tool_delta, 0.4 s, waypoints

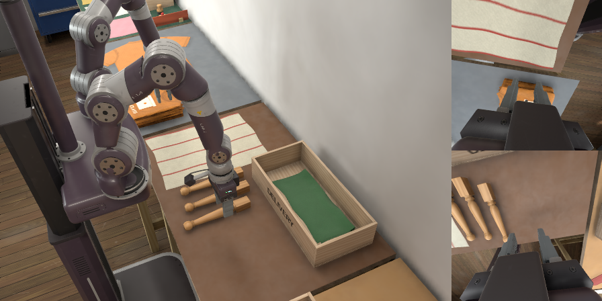R -62 940 818, 0 100 0, 39 0 -92, 46. L -302 941 1396, 0 100 0, -93 0 -38, 35. Base. Camera 1923, -4 66 75, 100 6 0

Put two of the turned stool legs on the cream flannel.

R539362547500500500500 L499500500500500500500 B500500500
